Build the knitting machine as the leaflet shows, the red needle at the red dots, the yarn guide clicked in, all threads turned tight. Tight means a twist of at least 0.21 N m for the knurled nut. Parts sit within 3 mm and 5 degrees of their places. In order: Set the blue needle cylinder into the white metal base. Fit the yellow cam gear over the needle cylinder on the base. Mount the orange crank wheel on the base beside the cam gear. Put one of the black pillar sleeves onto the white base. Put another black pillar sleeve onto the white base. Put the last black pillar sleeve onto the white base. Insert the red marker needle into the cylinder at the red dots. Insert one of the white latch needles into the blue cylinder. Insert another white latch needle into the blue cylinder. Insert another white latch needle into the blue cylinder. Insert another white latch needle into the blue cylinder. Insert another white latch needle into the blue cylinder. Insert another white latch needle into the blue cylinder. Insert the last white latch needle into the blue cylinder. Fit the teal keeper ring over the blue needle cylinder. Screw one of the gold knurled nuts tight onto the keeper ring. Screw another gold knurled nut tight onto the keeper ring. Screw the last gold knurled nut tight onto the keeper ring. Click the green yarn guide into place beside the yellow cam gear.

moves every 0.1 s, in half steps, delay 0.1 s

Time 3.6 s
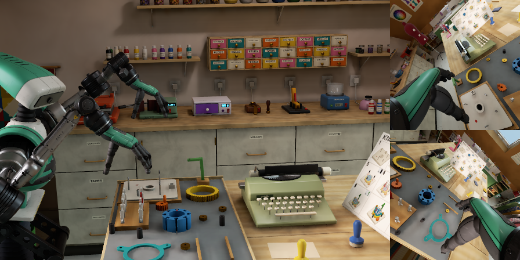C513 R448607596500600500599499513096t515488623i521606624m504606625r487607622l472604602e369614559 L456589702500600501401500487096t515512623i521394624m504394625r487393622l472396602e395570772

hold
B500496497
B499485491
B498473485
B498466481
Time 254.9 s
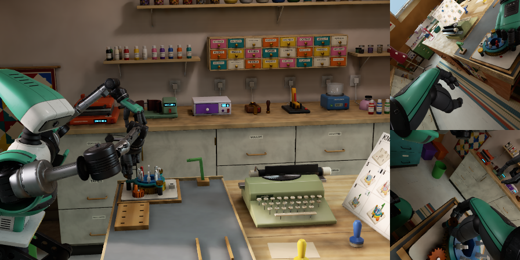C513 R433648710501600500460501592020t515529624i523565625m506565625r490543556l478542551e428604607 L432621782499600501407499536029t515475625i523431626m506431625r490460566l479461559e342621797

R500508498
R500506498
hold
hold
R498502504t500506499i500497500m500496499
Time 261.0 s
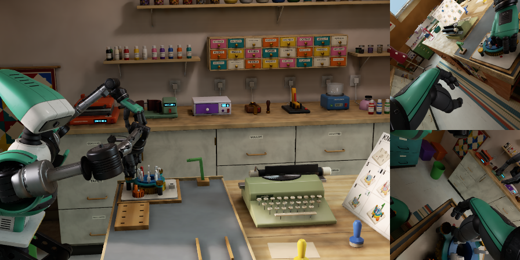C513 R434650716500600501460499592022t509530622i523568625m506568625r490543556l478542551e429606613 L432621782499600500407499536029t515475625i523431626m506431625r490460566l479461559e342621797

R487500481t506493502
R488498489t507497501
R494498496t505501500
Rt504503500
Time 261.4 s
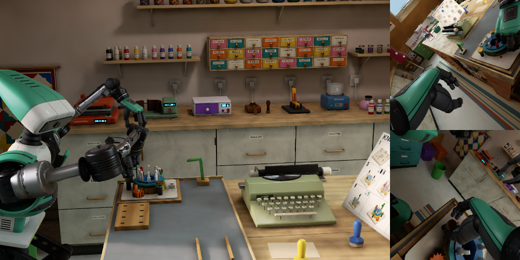C513 R432650712500600501460499592034t513519625i523568625m506568625r490543556l478542551e429605609 L432621782499600501407499536029t515475625i523431626m506431625r490460566l479461559e342621797

Rt503505500
Rt501506500
Rt501506499
R494500502t500507499
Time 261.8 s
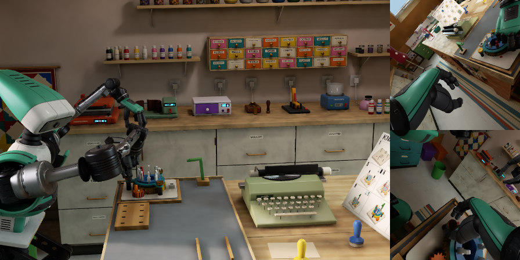C513 R432650712500600501460499592032t516521625i523568625m506568625r490543556l478542551e429605608 L432621782499600501407499536029t515475625i523431626m506431625r490460566l479461559e342621797

R486500501t500507499
R480500505t500508498
R477500511t500509498
R481498517t500510498
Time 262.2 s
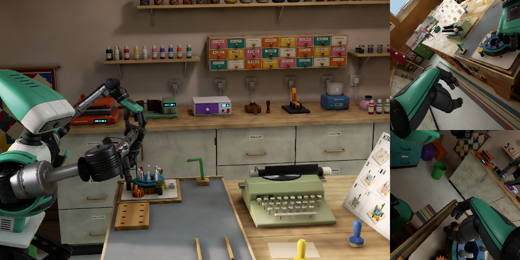C513 R430651712500600501460499592033t516520625i523568625m506568625r490543556l478542551e429605608 L432621782499600501407499536029t515475625i523431626m506431625r490460566l479461559e342621797

R487498523t499512498
R497498526t497513498
R507500526t495511498
R515500521t494506498
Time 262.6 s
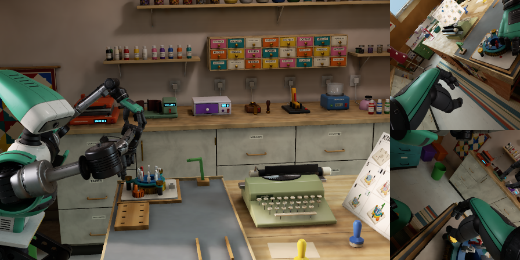C513 R427650716499600501460499592023t520530623i523568625m506568625r490543556l478542551e429604611 L431621782500600501407499535029t515475625i523431626m506431625r490460566l479461559e342621797

R521502513t493501499e499498516
R524502505t495497500
R520500497t497494501
R519500489t498492502
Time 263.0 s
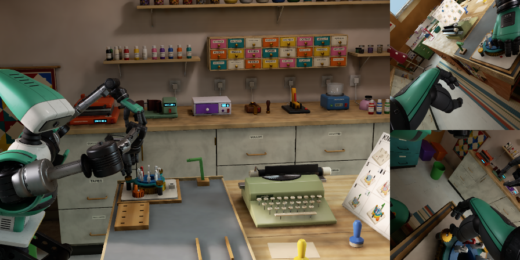C513 R431650719500600501460499592018t513535621i523568625m506568625r490543556l478542551e429604615 L432621782499600501407499536029t515475625i523431626m506431625r490460566l479461559e342621797

R517500485t500491502
R511500478t501489503
R501500476t502488503
R493500476t503489502
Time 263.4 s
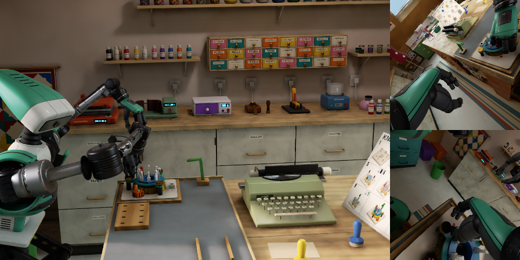C513 R434650716500600501460499592024t510529623i523568625m506568625r490543556l478542551e429606613 L432621782499600500407499536029t515475625i523431626m506431625r490460566l479461559e342621797

R485500479t505493501
R479498485t507497501
R476498493t505501500
R478498503t504503500
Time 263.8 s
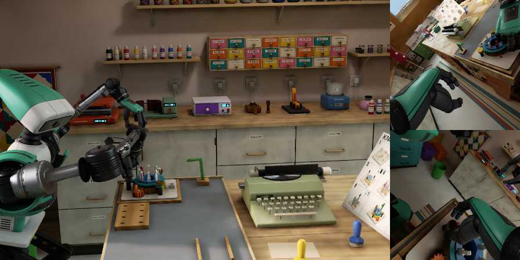C513 R431651712500600501460499592034t515519625i523568625m506568625r490543556l478542551e429606609 L432621782499600501407499536029t515475625i523431626m506431625r490460566l479461559e342621797

R482500509t502505500
R485500515t500505499
R489500520t500508499e499492518
R493500520t498509499
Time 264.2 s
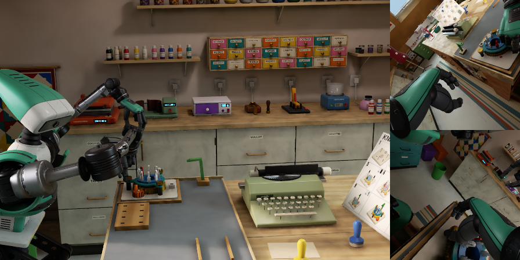C513 R428651714500600501460499592035t518518625i523568625m506568625r490543556l478542551e429605609 L432621782499600501407499536029t515475625i523431626m506431625r490460566l479461559e342621797

Rt497510498
Rt495510498
Rt494508498
Rt493505499
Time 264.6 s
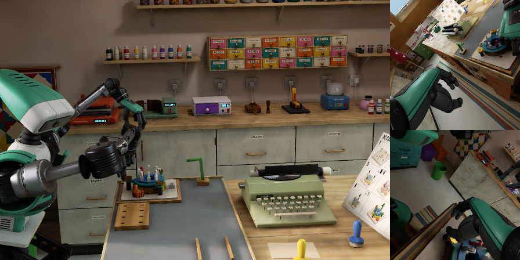C513 R427651716500600501460499592026t519527624i523568625m506568625r490543556l478542551e428604611 L432621782499600501407499536029t515475625i523431626m506431625r490460566l479461559e342621797

Rt493502499
Rt493500500
Rt493499500
Rt493498500
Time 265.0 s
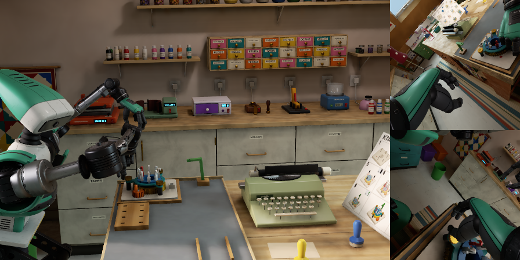C513 R426651716500600501460499592022t517531623i523568625m506568625r490543556l478542551e428604611 L431621782500600501407499536029t515475625i523431626m506431625r490460566l479461559e342621797

Rt493497500
R508500502t492496500
R510500506t492495500
R514500509t492495500
R516500511t491494500
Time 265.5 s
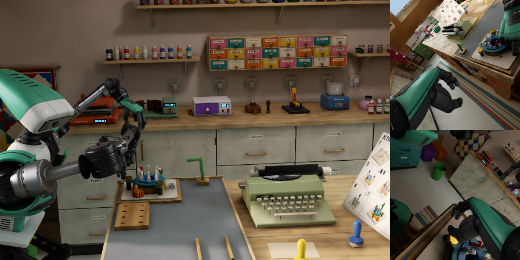C513 R426651716499600501460499592023t517530623i523568625m506568625r490543556l478542551e428604612 L431621782500600501407499536029t515475625i523431626m506431625r490460566l479461559e342621797

R518500509t490493501
R520500507t490492501
R522502503t489491501
R522504501t489490501
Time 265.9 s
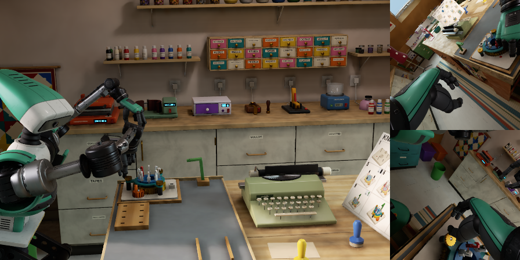C513 R427650718500600501461499592023t517530623i523568625m506568625r490543556l478542551e429604614 L431621782500600501407499536029t515475625i523431626m506431625r490460566l479461559e342621797

R522504499t489489501
R522504495t489487501
R524504493t489485501
R518504491t495486501
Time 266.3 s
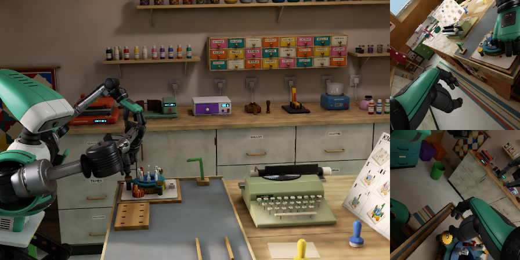C513 R430650719500600501461499592022t510530623i523568625m506568625r490543556l478542551e429605615 L431621782500600501407499536029t515475625i523431626m506431625r490460566l479461559e342621797

R510502490t500489501
R506498490t507503500
R504498490t509507500m500501500r500500503l501498502
R504500490i500501500r500499504l501497503
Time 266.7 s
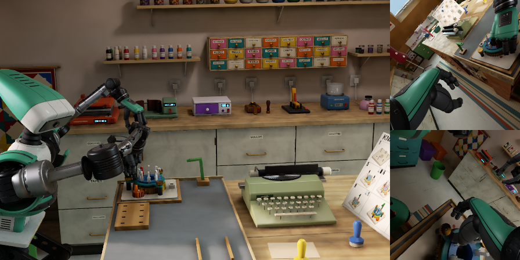C513 R434651717500600501460499592035t508518624i523568625m506568625r490543556l478542551e429606614 L432621782499600501407499536029t515475625i523431626m506431625r490460566l479461559e342621797

R502500490t506505500r500499503l501498503
R499500488t506504500r500500502
R495500488t506503500r500500502l500500502
R495500488t506502500e498494490
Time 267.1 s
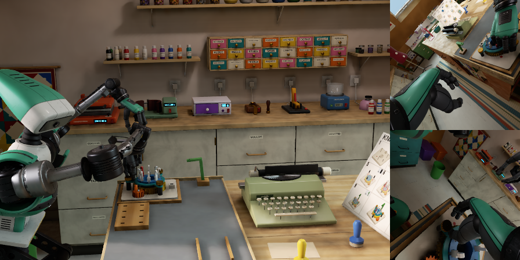C513 R435651715500600501460499592029t512524624i523569625m506569625r490542560l479539554e429606612 L432621782499600501407499536029t515475625i523431626m506431625r490460566l479461559e342621797

R490500490500500500500t507502500r500500502e498494490
R486498489t508501500r500499501l500501501e498494490
R484498489t509501500r500499501
R482498491t511501500
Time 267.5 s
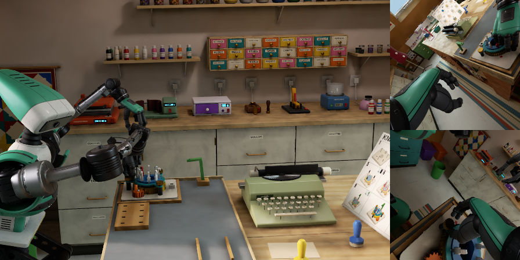C513 R434651713500600501460499592029t510525624i523569625m506569625r490541562l478539556e429606610 L432621782499600501407499536029t515475625i523431626m506431625r490460566l479461559e342621797

R482498495t509503500
R484500501t506505500
R486500503
R488500503t499505499
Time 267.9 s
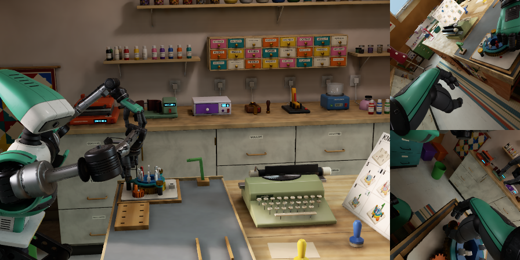C513 R431651712500600501460499592031t521523625i523569625m506569625r490541563l478540557e429605608 L432621782499600501407499536029t515475625i523431626m506431625r490460566l479461559e342621797

R490498504t497505499
R492498508t496505499
R492500510t495504499
R494500510t494504499
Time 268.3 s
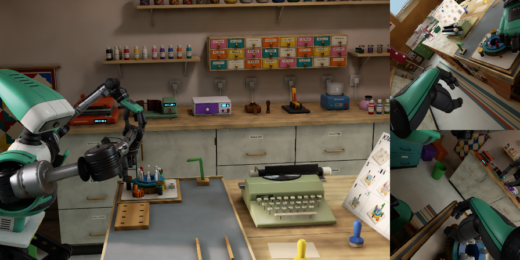C513 R429651712500600501460499592029t521525624i523569625m506569625r490541563l478540557e428605609 L432621782499600501407499536029t515475625i523431626m506431625r490460566l479461559e342621797

R497500512t494504499
R499500514t494504499
R499500514t493505499
R503500516t492507499
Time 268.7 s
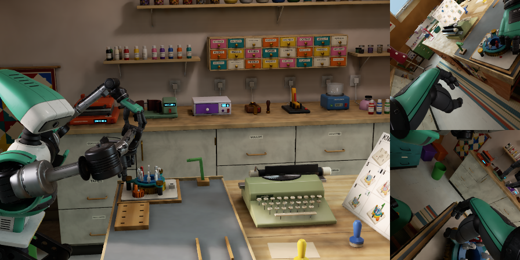C513 R427651714500600501460499592032t519522625i523569625m506569625r490541563l478540557e429605610 L432621782499600501407499536029t515475625i523431626m506431625r490460566l479461559e342621797

R507500516t492509498
R509500516t490511498
R500500502500500500500t488514497
R500500498t487516497
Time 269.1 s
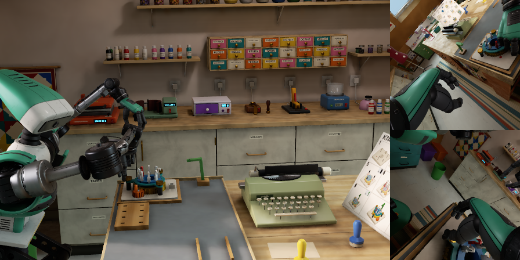C513 R427651716500600500461499592036t521518625i523569625m506569625r490541563l478540557e429605612 L431620781500600501407499536029t515475625i523431626m506431625r490460566l479461559e342621797

Rt488516496
Rt489515496
Rt489515496
Rt489515496
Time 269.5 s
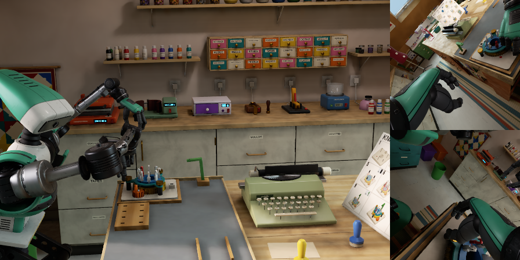C513 R426651715499600500461500592032t517522625i523569625m506569625r490541563l478540557e429605611 L431621782500600501407499536029t515475625i523431626m506431625r490460566l479461559e342621797

R506498508502498498500t489513496i500503500m500503500r500500501l501500501
R502494508t488513496r500500502
R498490508t488512496r500500502l500500502
R500482508502498500500r500500502
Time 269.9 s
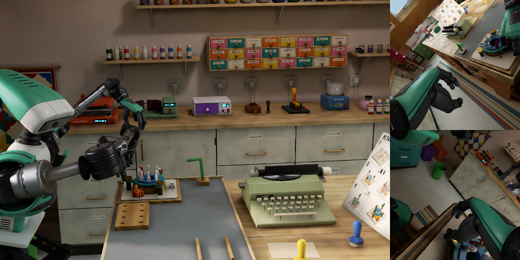C513 R426650715500600500461500592033t515524624i523571625m506572625r490541564l479540558e429604611 L431621782500600501407499536029t515475625i523431626m506431625r490460566l479461559e342621797

R506478504500488500500
R520484493500450500500t492502498l501499501
R529494479500414500500t505492502e509542558
R531498473500396502500t509489503e502536580
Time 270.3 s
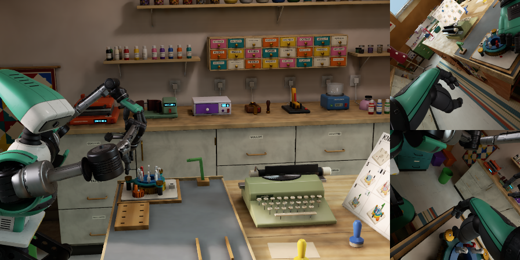C513 R428647714500600501440499580024t505533621i523572625m506572625r490541566l479539559e429607614 L432621782500600501407499535029t515475625i523431626m506431625r490460566l479461559e342621797

R527498477500402502500t508491503e492512584
R515498487500440502500t504495501e492496556
R504498496
Rt501499500
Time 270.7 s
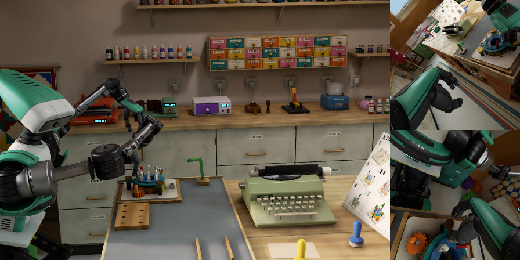C513 R433647711498600501407498537034t514522624i523572625m506572625r490541566l479539560e429610628 L432621782499600501407499536029t515475625i523431626m506431625r490460566l479461559e342621797

hold
hold
R500500500
R500508498500500498500
R502516498500500496500
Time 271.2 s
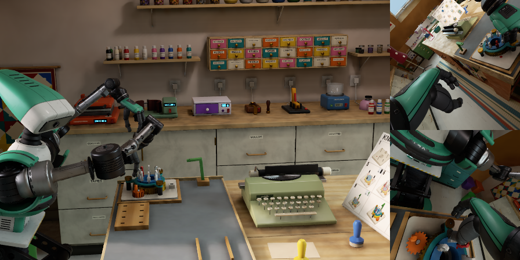C513 R433647710499600501407498537035t515522624i523572625m506572625r490541566l479539560e428610628 L432621782499600501407499536029t515475625i523431626m506431625r490460566l479461559e342621797

R502518498
R500514498
hold
hold
